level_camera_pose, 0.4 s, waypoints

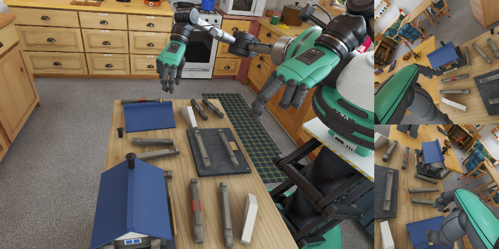R -12 359 690, 1 100 0, -39 0 -92, 49, tips 15 15 124, 24 79 125, 6 79 125, -10 40 66, -21 39 59. L 218 246 409, 0 100 0, 91 0 42, 96, tips 15 12 123, 24 -105 124, 6 -106 125, -10 -40 66, -21 -39 60. Base. Camera 1280, 6 60 80, 100 -10 0
R497590422501600500461500408049t500500500i500500500m500500500r500500500l500500500 L554562352500600500591500542096t500500500i500500500m500500500r500500500l500500500 B500500500

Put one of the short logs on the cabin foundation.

R483619396501600500507500400049 Lr500500499
